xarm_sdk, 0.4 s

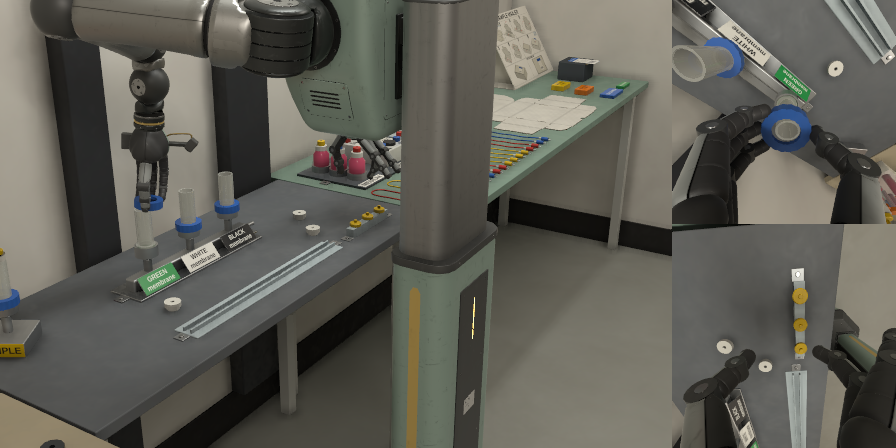R 314 -384 139, -2 0 -100, -100 0 2, 66, tips 0 -43 145, 23 103 129, 0 41 146, -23 102 129. L 492 125 196, 8 6 -100, -57 82 0, 51, tips 0 37 144, 23 -24 146, 0 -31 147, -23 -23 146. Base. Camera -738 1305 806, 51 -77 -38, -84 -55 -1
right.set_servo_cartesian([313.8, -383.7, 139.1, 178.9, 0.2, -90.0])
right.set_gripper_position(444)
right.move_thumb(0.0, -42.8, 145.0)
right.move_index(23.0, 103.0, 128.7)
right.move_middle(0.0, 40.8, 146.1)
right.move_ring(-23.0, 102.3, 129.1)
left.set_servo_cartesian([491.8, 124.7, 196.0, 179.9, 5.5, -145.2])
left.set_gripper_position(343)
left.move_thumb(0.0, 37.4, 144.5)
left.move_index(23.0, -23.6, 146.1)
left.move_middle(0.0, -31.2, 147.3)
left.move_ring(-23.0, -22.6, 145.6)
base.move(0.0, 0.0, 0.0)

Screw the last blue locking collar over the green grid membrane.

right.set_servo_cartesian([313.8, -383.4, 139.2, 178.9, 0.1, -90.0])
right.set_gripper_position(443)
right.move_thumb(0.0, -42.2, 144.9)
right.move_index(23.0, 103.2, 128.4)
right.move_middle(0.0, 41.1, 146.1)
right.move_ring(-23.0, 102.3, 129.0)
left.set_servo_cartesian([495.1, 130.9, 188.2, 179.9, 5.5, -145.2])
left.set_gripper_position(242)
left.move_thumb(0.0, 16.1, 139.8)
left.move_index(23.0, -14.1, 143.7)
left.move_middle(0.0, -11.7, 142.8)
left.move_ring(-23.0, -14.5, 143.5)
base.move(0.1, 0.0, 0.0)
